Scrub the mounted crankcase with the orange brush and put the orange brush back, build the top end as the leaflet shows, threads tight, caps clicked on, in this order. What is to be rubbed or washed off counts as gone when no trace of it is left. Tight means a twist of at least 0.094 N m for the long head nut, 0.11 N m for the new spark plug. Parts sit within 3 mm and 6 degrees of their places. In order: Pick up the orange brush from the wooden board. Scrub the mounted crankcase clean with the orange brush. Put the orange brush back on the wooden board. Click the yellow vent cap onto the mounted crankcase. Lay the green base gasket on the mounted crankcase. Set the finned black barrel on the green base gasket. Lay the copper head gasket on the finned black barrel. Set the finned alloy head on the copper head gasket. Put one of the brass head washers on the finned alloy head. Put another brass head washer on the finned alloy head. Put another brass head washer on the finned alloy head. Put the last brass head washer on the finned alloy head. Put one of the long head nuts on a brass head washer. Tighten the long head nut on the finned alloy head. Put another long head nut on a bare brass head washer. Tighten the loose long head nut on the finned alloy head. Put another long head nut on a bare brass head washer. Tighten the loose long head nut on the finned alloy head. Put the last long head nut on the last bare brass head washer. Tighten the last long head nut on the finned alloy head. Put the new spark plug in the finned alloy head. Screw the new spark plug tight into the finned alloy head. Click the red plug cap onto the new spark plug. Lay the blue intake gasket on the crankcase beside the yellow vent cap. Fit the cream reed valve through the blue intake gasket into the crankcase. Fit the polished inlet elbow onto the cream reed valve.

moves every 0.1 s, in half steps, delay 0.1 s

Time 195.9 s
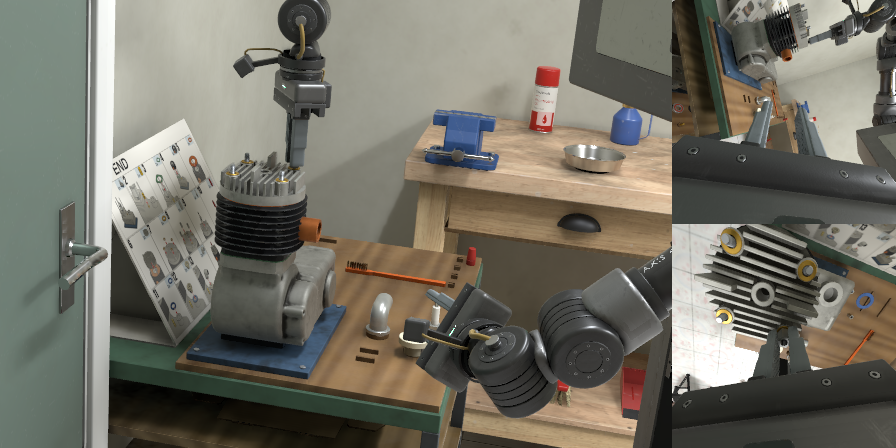C518 R493608657500600500469500595012e513518711 L537627568466509594547415525030e616573519

R502500499500502500510
hold
hold
R500500500
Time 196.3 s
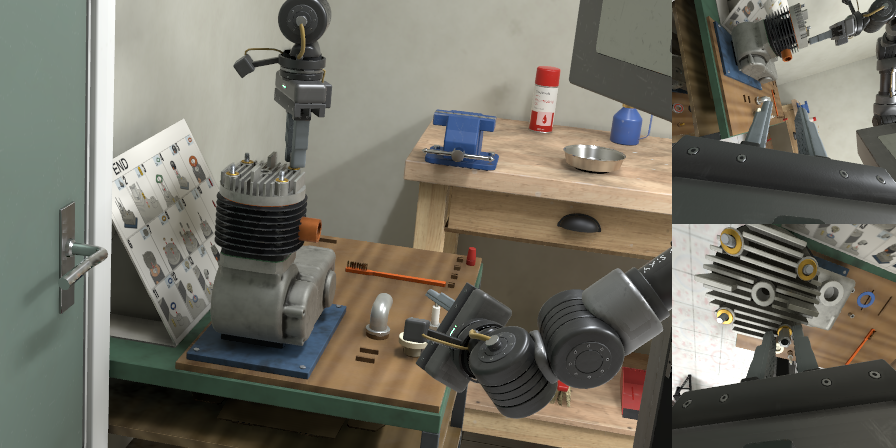C518 R493608657500600500470500595022e513518711 L537627568466509594547415525030e616573519

R498496501
R499478503
R501462508500498500506
R508460533499490503500e503464544
R517472562497480503500e506458573
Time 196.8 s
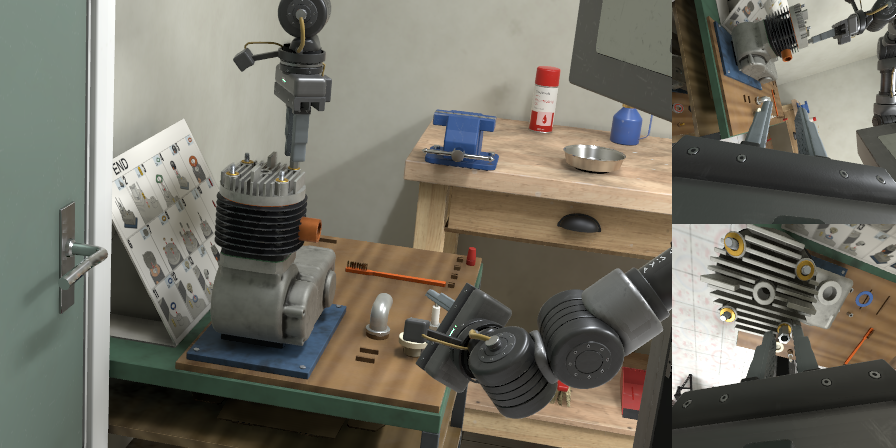C518 R493605658500600500470500595026e513516711 L537627568466509594547415525030e616573519

R523488590495472504500e508466602
R523504602493466505500e511486615
R522526599493464505500e512510613
R520546588495464504500e512534600
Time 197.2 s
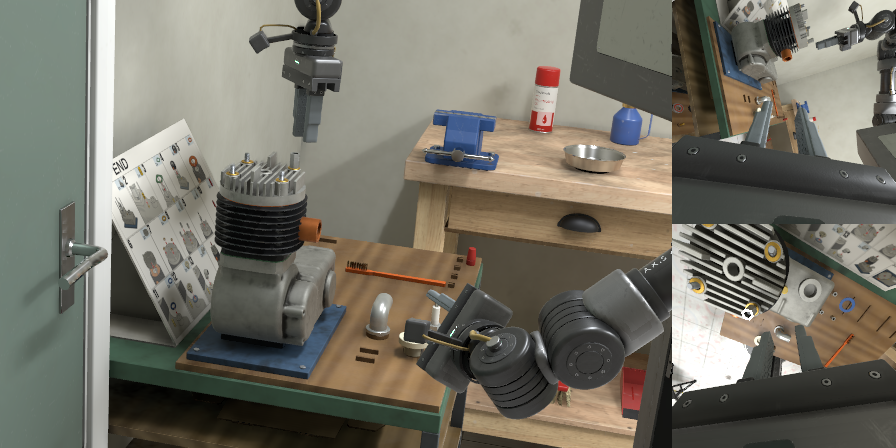C518 R496601672497600497454501589028e515510729 L537627568466509594547415525030e616573519

R518568572495466504500
R516584560495466504500
R514594555495466504500
R514600555496464506500
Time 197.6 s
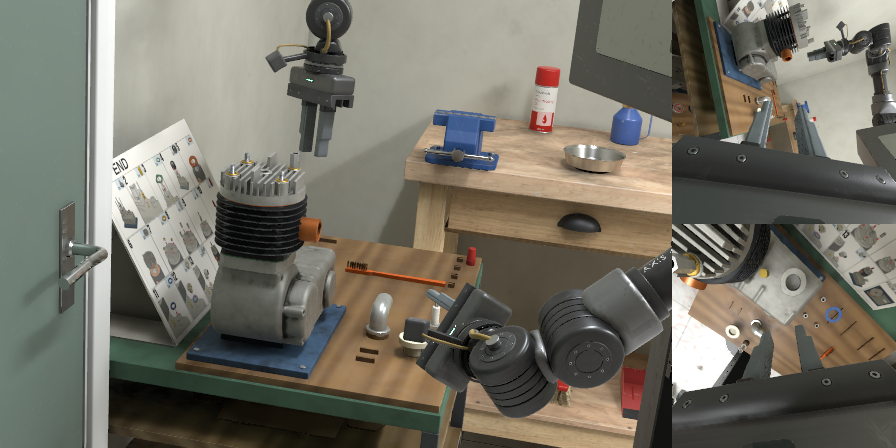C518 R500616689495600492432502573028e517522749 L537627568466509594547415525030e616573519

R513600553494464507500
R514602555494464507500e519560551 Le500498500
R512600549493466505500e519558540
R511602545493466505500e520562535
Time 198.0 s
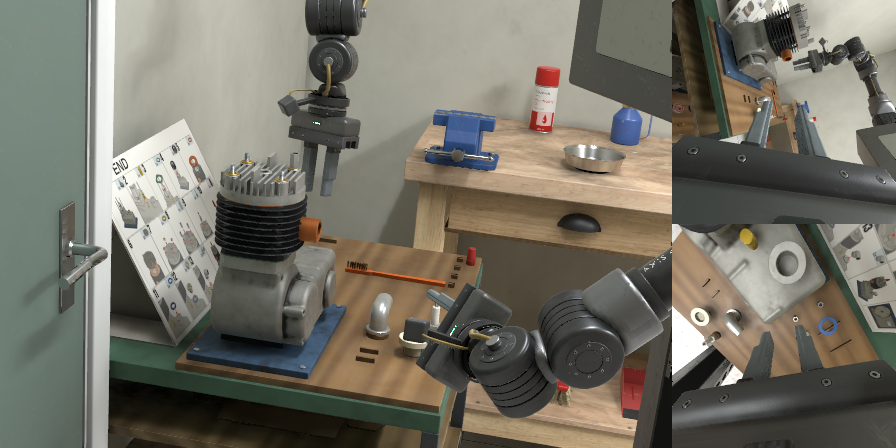C518 R503635699494599487416502555028e521533758 L537627568466509593547415525030e616573519

R508606533494466507500e519568527
R505606519494466507500
R503598507496470506500
R503586501495476504500e510566492
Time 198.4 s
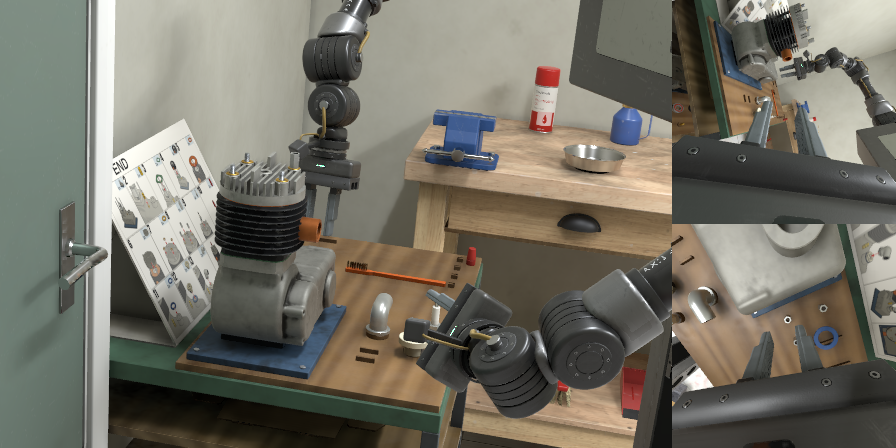C518 R504656705494598482406501534028e523547760 L537627568466509593547415525030e616573519

R499564498497486503500e511556496
R499546498e509542495
R499526498e502518493
R503516501500498500500
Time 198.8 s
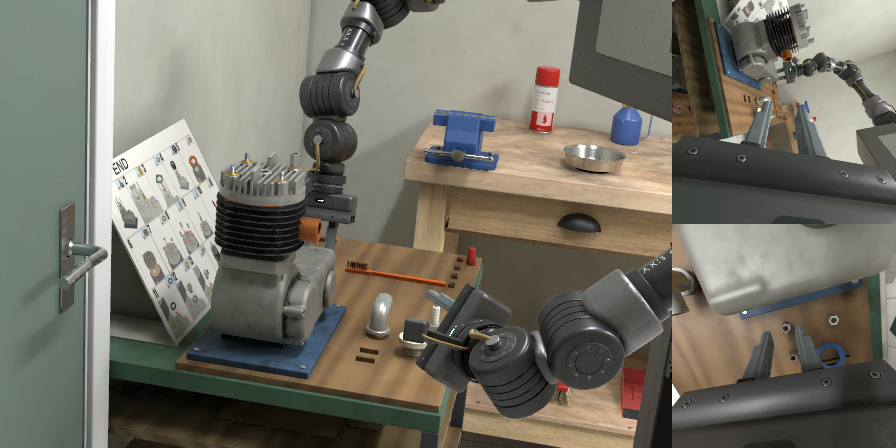C518 R504668705494598480403500526028e524555759 L537627568466509594547415525030e616573519

hold
R500502500500500500500
hold
hold
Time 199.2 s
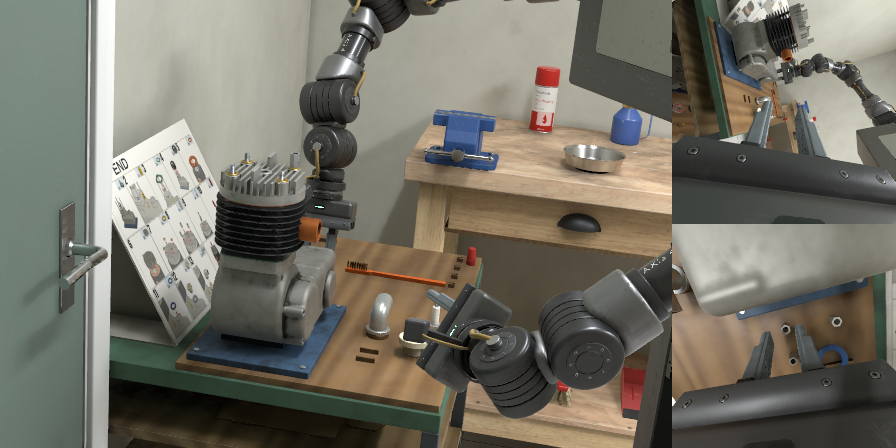C518 R504669705495598480403500525028e524555758 L537627568466509594547415525030e616573519

hold
R500510500
R500524500
R501540502
R501548502500502500500
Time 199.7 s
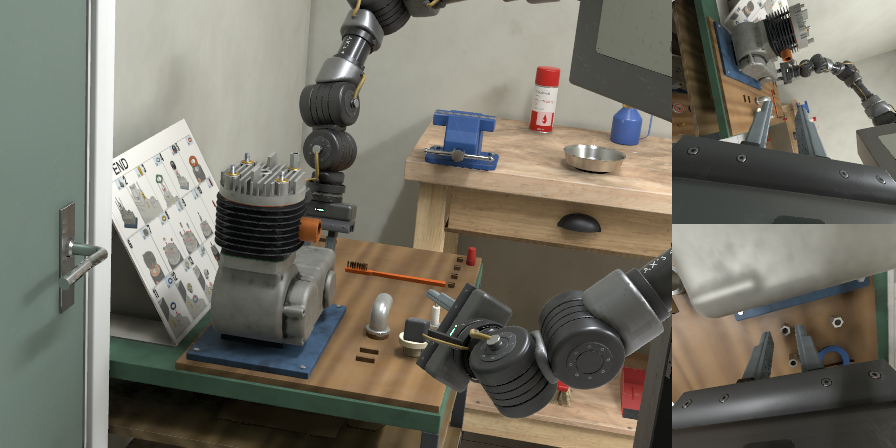C518 R504672705495598480403500526028e525558757 L537627568466509594547415525030e616573519

R501542502
R500530500
R500514500
hold
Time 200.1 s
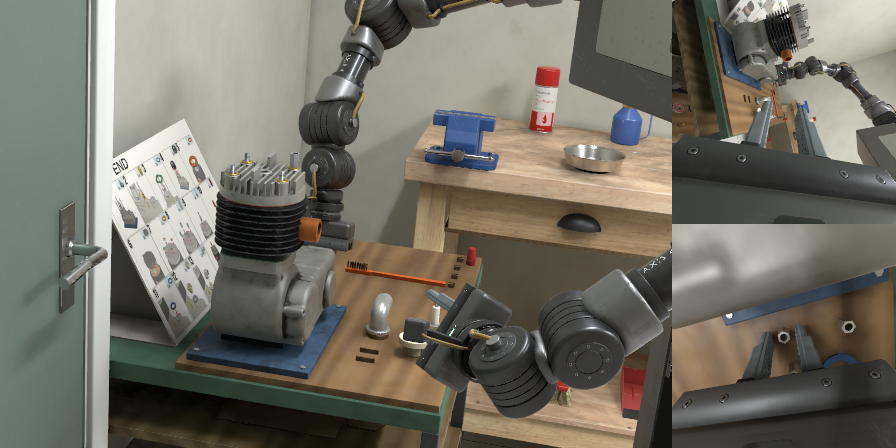C518 R504679705495598480404500526028e525563754 L537627568466509594547415525030e616573519

hold
R500500500500500500472
hold
hold
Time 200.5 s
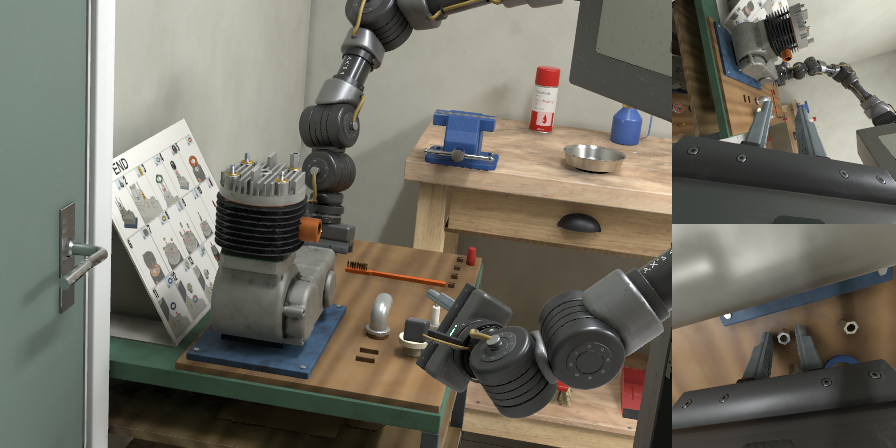C518 R504680705494598480404500526023e525563755 L537627568466509594547415525030e616573519

hold
hold
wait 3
R500486500
R500470500500498500500
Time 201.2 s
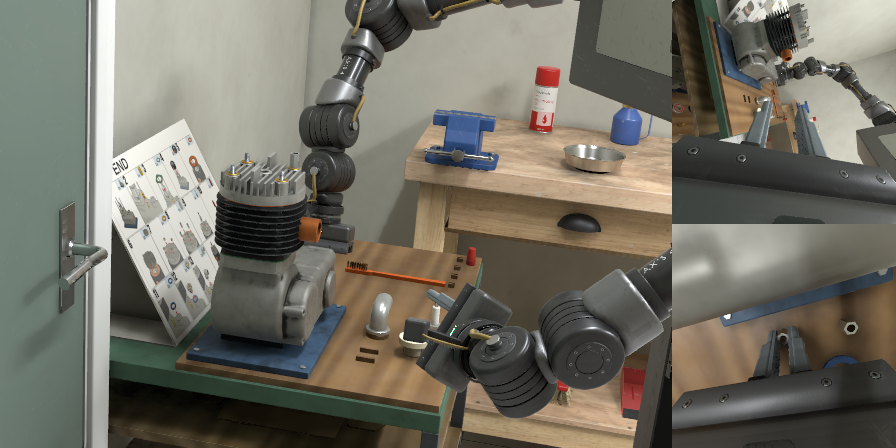C518 R504680705495598480404500526012e525563754 L537627568466509594547415525030e616573519

R500448500500486500500
R502434499500470500500e488444513
R502424499500448500500e488438513
R504422499500432500500e489442511
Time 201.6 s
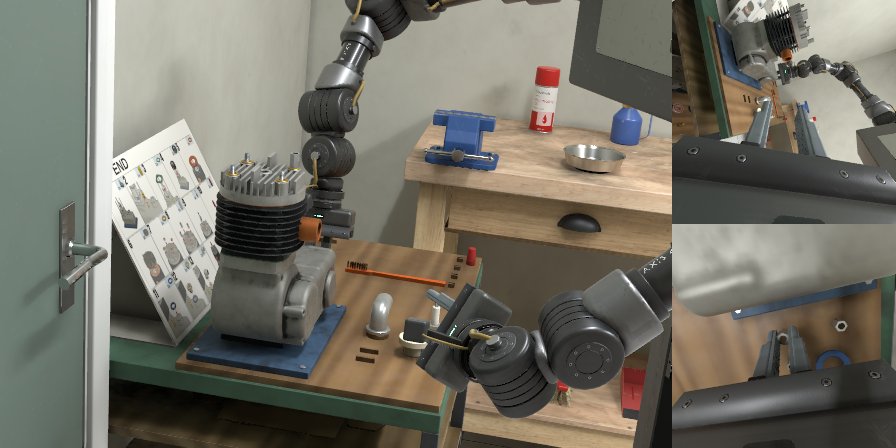C518 R504669705497598479401500514012e524553758 L537627568466509594547415525030e616573519

R502424495500422500500e491452505
R498426490500420500500e482448487
R493428481500418500500
R490430474502418499500
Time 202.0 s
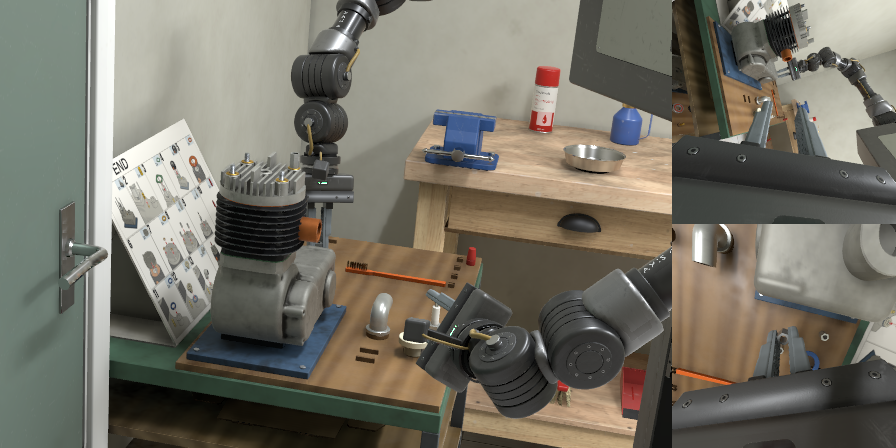C518 R504655704507598480407499463012e521543757 L537627568466509594547416525030e616573519

R486432469502420499500
R485436465502420499500e474460441
R482436464500420500500
R482436464500420500500e479460437
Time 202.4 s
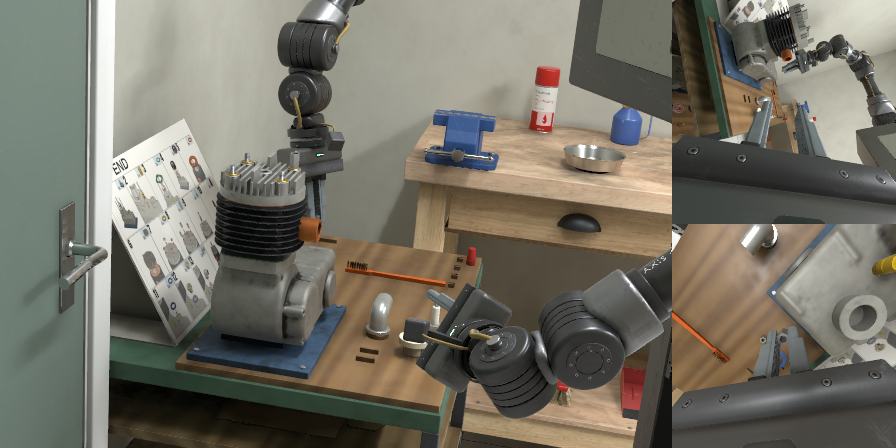C518 R502643699515598486434500425012e517536749 L537627568466509594547415525030e616573519

R481436467500420500500e482460436
R482436464502420499500e484460429
R482436464502420499500
R480434465500420500500e492458428
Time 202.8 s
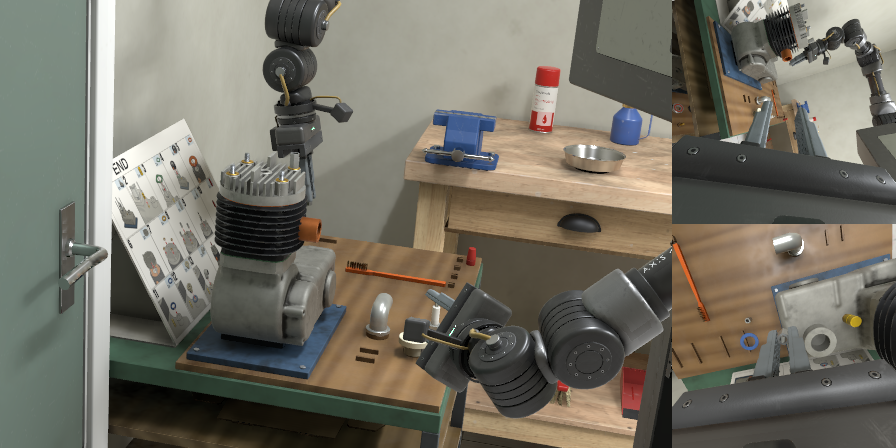C518 R498629691520598498489500401012e513526733 L537627568466509594547415525030e616573519

R480436465500418500500
R478436465500420500500
R478436465500420500500
R478436463500420500500
